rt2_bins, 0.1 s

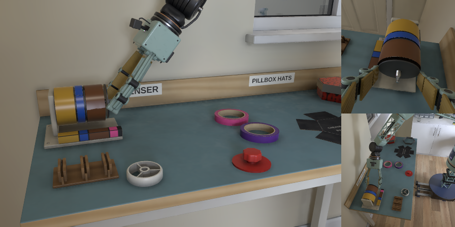R 915 557 87, 0 63 -78, 100 0 0, 94. Camera 52 663 350, 90 -28 -34, -30 -95 0

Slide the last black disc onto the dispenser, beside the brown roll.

0 128 128 127 128 128 128 95
